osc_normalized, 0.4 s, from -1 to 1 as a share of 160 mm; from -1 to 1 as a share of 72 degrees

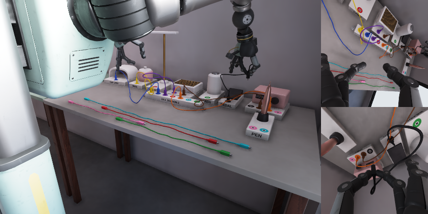R 693 -370 972, 34 -15 -93, 48 87 3, 4, tips 0 -13 143, 23 79 145, 0 9 145, -23 89 140. L 480 73 1022, 45 -33 -83, 29 -82 49, 39, tips 0 30 145, 23 -103 129, 0 -28 147, -23 -102 129. Base. Camera -255 -529 1180, 77 50 -39, 54 -84 -1

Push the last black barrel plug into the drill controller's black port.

[-0.010, -0.061, -0.296, 0.025, -0.009, 0.012, 1.00, 0.000, 0.006, -0.006, 0.000, 0.000, 0.000, 0.000, 0.000, 0.006, 0.000, 0.000, 0.000, 0.001, -0.002, 0.002, 0.000, 0.000, 0.000, 0.37, 0.000, 0.000, 0.000, 0.000, 0.000, 0.000, 0.000, 0.000, 0.000, 0.000, 0.000, 0.000, 0.000, 0.000, 0.000]
